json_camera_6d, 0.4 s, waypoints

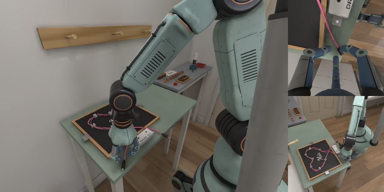R -79 215 518, -7 86 50, 53 46 -71, 29, tips 0 -22 146, 19 11 147, -19 11 146. Base. Camera 1271, 3 -87 -50
{"arm": {"position": [-0.079, 0.215, 0.518], "rotation": [0.844, -0.218, 0.490, 0.531, 0.460, -0.711], "gripper": 0.029, "thumb": [0.000, -0.022, 0.146], "index": [0.019, 0.011, 0.147], "middle": [-0.019, 0.011, 0.146]}, "base": [0.000, 0.000, 0.000]}

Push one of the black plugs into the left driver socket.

{"arm": {"position": [-0.078, 0.218, 0.521], "rotation": [0.852, -0.215, 0.478, 0.520, 0.454, -0.723], "gripper": 0.027, "thumb": [0.000, -0.020, 0.146], "index": [0.016, 0.009, 0.146], "middle": [-0.017, 0.010, 0.145]}, "base": [0.000, 0.000, 0.000]}
